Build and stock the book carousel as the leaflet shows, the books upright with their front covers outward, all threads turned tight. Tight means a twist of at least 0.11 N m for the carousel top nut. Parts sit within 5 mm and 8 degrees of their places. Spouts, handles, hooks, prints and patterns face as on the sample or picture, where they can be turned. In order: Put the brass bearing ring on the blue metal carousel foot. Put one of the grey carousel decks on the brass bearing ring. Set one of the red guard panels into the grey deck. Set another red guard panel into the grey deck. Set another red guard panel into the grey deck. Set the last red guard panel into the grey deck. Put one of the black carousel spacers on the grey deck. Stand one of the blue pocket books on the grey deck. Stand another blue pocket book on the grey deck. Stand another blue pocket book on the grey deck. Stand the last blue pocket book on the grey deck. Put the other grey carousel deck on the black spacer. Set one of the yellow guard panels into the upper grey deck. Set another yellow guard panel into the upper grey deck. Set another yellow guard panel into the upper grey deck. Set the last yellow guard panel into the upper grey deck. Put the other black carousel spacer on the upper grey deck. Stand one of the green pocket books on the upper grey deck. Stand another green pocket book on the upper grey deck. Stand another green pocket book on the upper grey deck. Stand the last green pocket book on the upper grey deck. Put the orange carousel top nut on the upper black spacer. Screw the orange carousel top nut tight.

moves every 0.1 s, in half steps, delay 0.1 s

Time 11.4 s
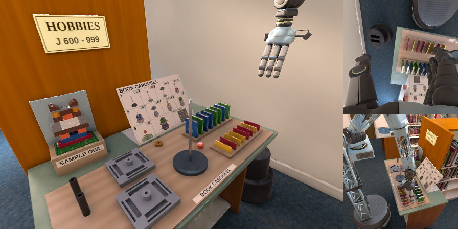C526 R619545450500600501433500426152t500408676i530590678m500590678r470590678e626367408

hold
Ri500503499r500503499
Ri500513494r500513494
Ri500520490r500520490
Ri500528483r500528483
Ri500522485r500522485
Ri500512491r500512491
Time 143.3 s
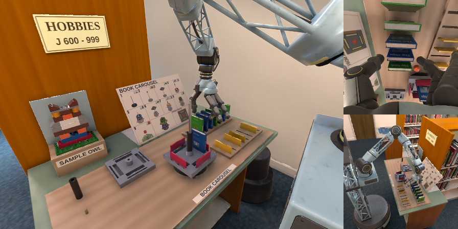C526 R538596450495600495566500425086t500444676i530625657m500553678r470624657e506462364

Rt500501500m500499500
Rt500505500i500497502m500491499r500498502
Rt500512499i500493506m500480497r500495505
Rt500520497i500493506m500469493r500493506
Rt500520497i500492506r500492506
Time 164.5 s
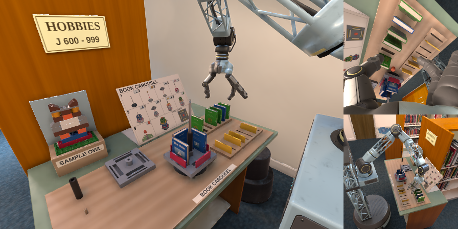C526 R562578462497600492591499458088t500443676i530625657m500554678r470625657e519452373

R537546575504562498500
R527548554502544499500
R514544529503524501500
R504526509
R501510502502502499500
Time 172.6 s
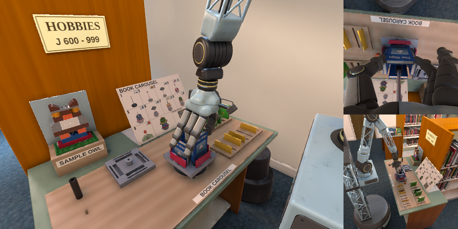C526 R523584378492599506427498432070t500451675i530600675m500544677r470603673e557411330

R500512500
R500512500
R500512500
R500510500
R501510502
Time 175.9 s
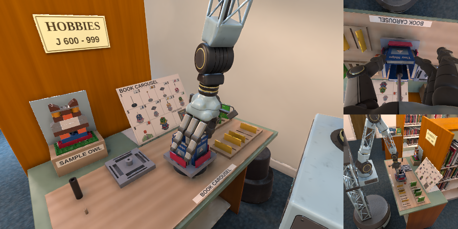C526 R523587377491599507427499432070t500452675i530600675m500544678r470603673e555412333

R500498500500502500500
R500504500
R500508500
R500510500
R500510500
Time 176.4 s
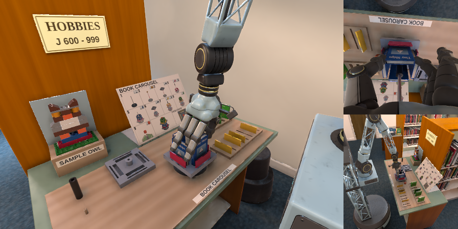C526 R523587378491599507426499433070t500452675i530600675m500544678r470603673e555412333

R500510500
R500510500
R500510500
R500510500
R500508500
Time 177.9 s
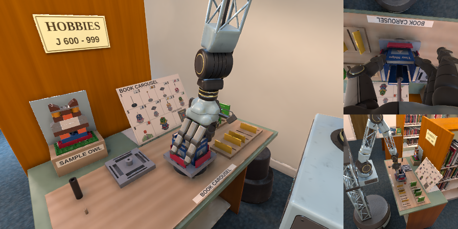C526 R523591377491599507426498433070t500452675i530600675m500544678r470603673e553414337

Rm500501500
Rt500499500
R500500500t500499500r500499500
Rt500498500i500503498m500501500r500502499
Rt500494500i500507496m500506500r500505497
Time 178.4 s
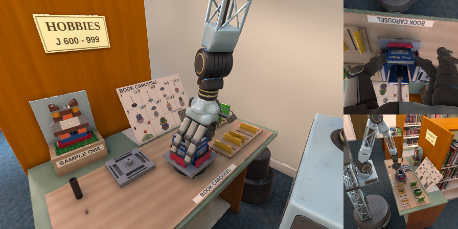C526 R523591378491599507426499433074t500449675i530600675m500547678r470602674e553414337

Rt500490500i500514491m500511500r500514491
Rt500489500i500515490m500512500r500514490
Rt500489500i500513490m500511500r500510493
Rt500491500i500512491m500509500
Rt500495500i500509493r500506495
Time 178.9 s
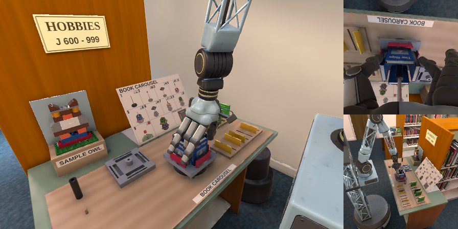C526 R523591378491599507426499433100t500437676i530617663m500560678r470617664e553414337

Rm500503500r500505496
Ri500502498r500505496
Rr500505496
Ri500501499
Ri500503497
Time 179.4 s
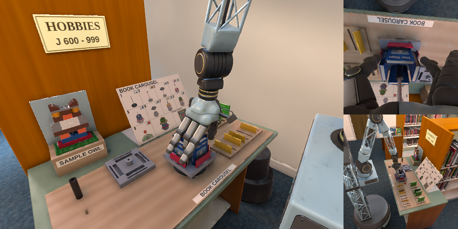C526 R523591378491599507426499433107t500434676i530622659m500564678r470623659e553414337

hold
hold
R499478498
R497456497498502501500t500502500i500502498m500498500
R478446489497506499500t500505500m500495500
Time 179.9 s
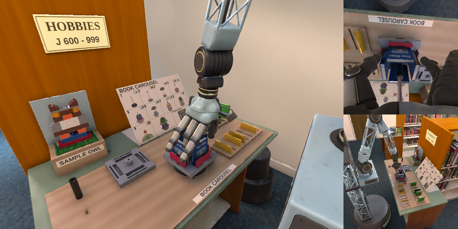C526 R523589378492599507426499433107t500434676i530622659m500564678r470625657e554413335

R459448484498512496500t500509500m500491500e524484453
R437452478498516496500t500511500i500503497m500489500e520488464
R424456473498520496500m500489500e508494471
R411462467497522497500t500506500m500489500
R397466465497522497500t500505500m500489500
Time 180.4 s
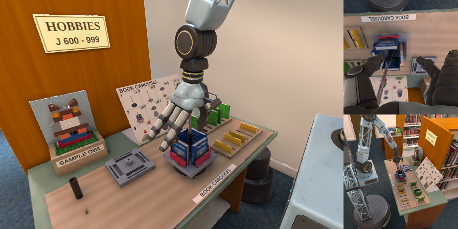C526 R509575372494600506418498443084t500444676i530621661m500552678r470625657e560409324

R394472463497518497500t500506500m500488500
R395482465t500508500m500488500
R408498475501488502500t500510500m500488500
R439520495505456507500t500511500m500495500
R472536511508438510500t500512500m500495500
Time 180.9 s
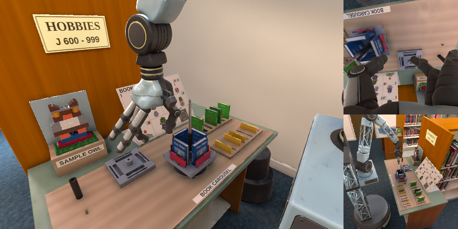C526 R483571364495600506416499446058t500454676i530621661m500535678r470625657e550413318

R491536521509438511500t500504500m500498500
R496530521507446512500t500505499i500502498m500488497r500497502
R496526521506452510500t500501500i500504496m500499500r500500499
R489524522506456508500t500505500r500501499
R475520519505460511500
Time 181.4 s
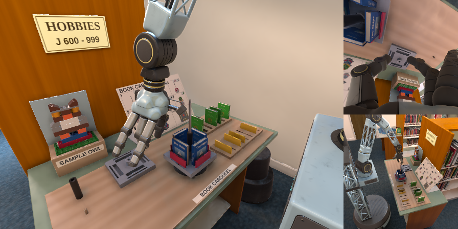C526 R480579369484598508453499412043t500462675i530620661m500528677r470623658e547415328

R468516517503462512500t500501500m500499500
R466516518503464512500t500506499i500502498m500489497r500496504
R468516517502464510500t500502500i500503497m500501500r500500501
R471518514502466510500i500503497
R474516515499468509500i500506494
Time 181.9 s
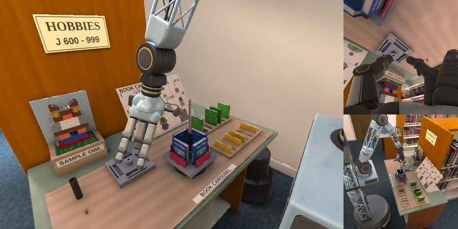C526 R472584373474597504485500401036t500467675i530618663m500527677r470624658e546418343

R475518517499468509500
R475518517499468509500
R475518517500468511500
R476518516498466512500
R477518518497464510500i500506495
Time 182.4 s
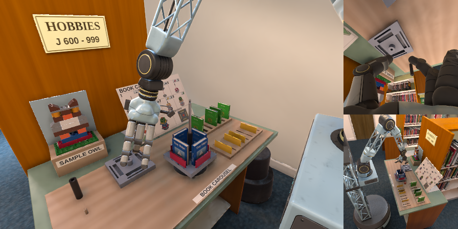C526 R465589377467594495514500401041t500467675i530619662m500531678r470624658e548424362

R478518520497464510500e523542588
R475520519496462510500i500503497e523550592
R470526521495454513500i500502498e526570610
R464532528493448514500e523586620
R469540524492456512500i500502498e517588605
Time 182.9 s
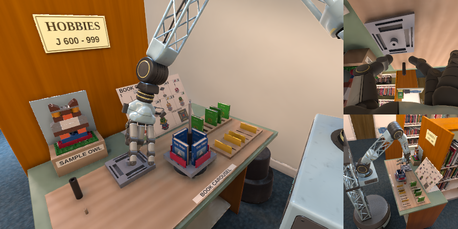C526 R458594382464591480549500413041t500467675i530623658m500531678r470624658e553437386

R479544513495474509500e509578581
R491534504497488503500e505552550
R498516501
hold
hold
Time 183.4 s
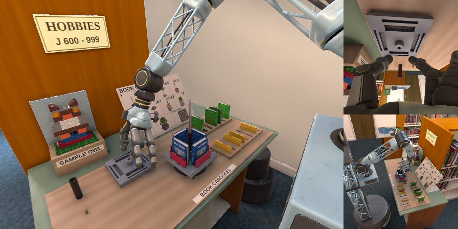C526 R454602384464588470564500423041t500467675i530625657m500531678r470624658e555453403

R499510503
R500520504e499518513
R500526504501502502500e501524519
R500526504e501524519
R500526504e496524517
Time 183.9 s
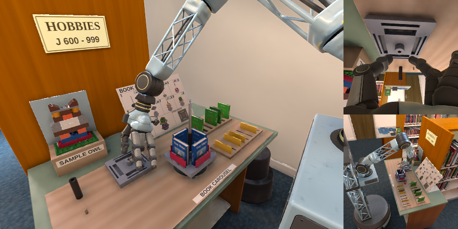C526 R454605384464588470563500422041t500467675i530625657m500531678r470624658e555456405

R499528503t500501500m500499500e495524515
R500526500t500504500m500495500e495522515
R502524499t500508500m500492500e497522514
R500514500t500510500m500489500e500516511
Rt500503500i500499501m500495499e503508507
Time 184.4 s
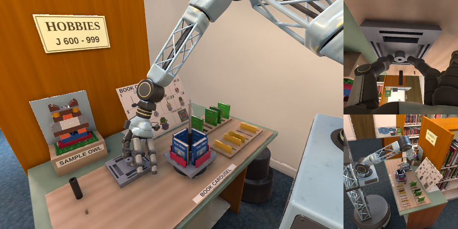C526 R454613385463588471563500422031t500471675i530625657m500526678r470624658e554462409

Rt500510496i500494505m500483493r500498502
Rt500521491i500493506m500467484r500494505
Rt500528487i500492506m500459477r500491507
Ri500492506m500460479r500491507
Rt500529487i500492506m500459478r500492506
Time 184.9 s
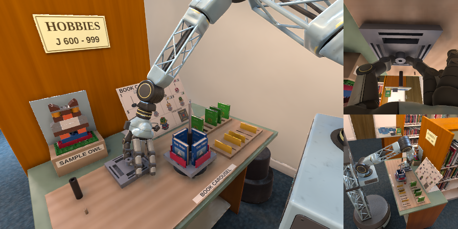C526 R454613385463588471563500422023t500475675i530617663m500521676r470617664e554463410

Ri500492505r500492505
R502492499i500492505r500492505
R502480499i500492505r500492505e516494502
R504462500502504499500i500492505r500492505e527480498
R507442501503510497500i500492505r500493504e530458483
